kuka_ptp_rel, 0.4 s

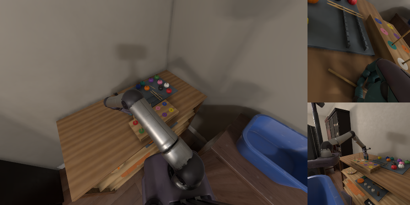R joints -35 70 9 58 -40 79 151, 560 276 -5, 11 0 -99, -2 -100 0, 0, tips 17 39 106, 19 54 107, 7 43 73, -10 40 65, -21 39 59. Torso joints 638. Base. Head -8 50. Camera 19 145 759, 63 -9 -77, -14 -99 0

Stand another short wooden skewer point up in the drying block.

PTP_REL {A1 0.05, A2 -1.11, A3 0.01, A4 0.58, A5 0.16, A6 0.43, A7 -0.28}
SET_thumb({thumb_x 0.9, thumb_y 0.5, thumb_z 0.1})
SET_index({index_x 0.8, index_y -0.9, index_z 0.0})
SET_middle({middle_x 0.1, middle_y 0.1, middle_z -2.6})
SET_ring({ring_x 0.0, ring_y 0.0, ring_z -2.6})
SET_little({little_x 0.6, little_y 0.5, little_z -2.5})
